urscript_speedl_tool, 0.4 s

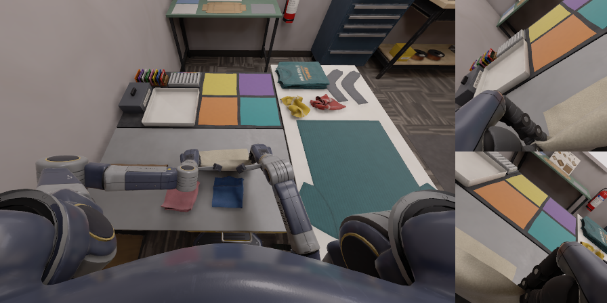R 110 612 309, -7 99 11, -7 -12 99, 0, tips 15 42 126, 26 49 125, 5 49 126, -10 43 56, -22 41 51. L -139 652 311, -3 99 13, 19 14 -97, 0, tips 16 -38 125, 26 -49 125, 8 -49 126, -10 -43 56, -22 -42 51. Base. Head 0 60. Camera 1530, 0 87 50, 100 0 0

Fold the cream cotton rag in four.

speedl(in_tool([0.004, 0.034, 0.040, 0.12, -0.03, 0.00]), a=5) # right
rq_move(255) # right
set_thumb([0.000, 0.000, 0.000]) # right
set_index([0.000, 0.000, 0.000]) # right
set_middle([0.000, 0.000, 0.000]) # right
set_ring([0.000, 0.000, 0.000]) # right
set_little([0.000, 0.000, 0.000]) # right
speedl(in_tool([-0.005, -0.009, 0.021, -0.04, 0.02, 0.05]), a=5) # left
rq_move(255) # left
set_thumb([0.000, 0.000, 0.000]) # left
set_index([0.000, 0.000, 0.000]) # left
set_middle([0.000, 0.000, 0.000]) # left
set_ring([0.000, 0.000, 0.000]) # left
set_little([0.000, 0.000, 0.000]) # left
set_base([0.000, 0.000, 0.000])
set_head([0.00, 0.00])
